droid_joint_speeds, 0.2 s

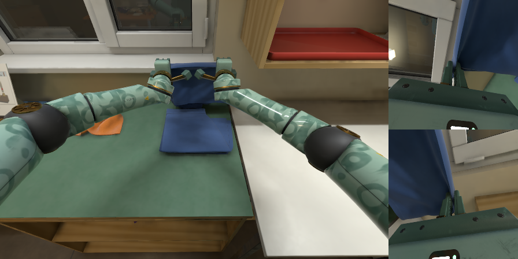R joints 77 11 -70 57 -4 -51 6, 809 -100 1020, 99 -1 -11, 11 1 99, 7. L joints 88 13 -94 58 6 -53 24, 809 106 1015, 99 0 -11, -11 -1 -99, 6. Torso joints 285. Base. Head 0 46. Camera 169 0 1321, 70 0 -72, 0 -100 0

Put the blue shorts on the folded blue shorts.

[-0.14, 0.08, 0.03, 0.19, 0.08, -0.10, -0.05, 0.95, -0.05, 0.04, -0.09, 0.14, 0.13, -0.15, 0.07, 0.95, 0.001, 0.000, 0.000, 0.00, 0.00, 0.00]
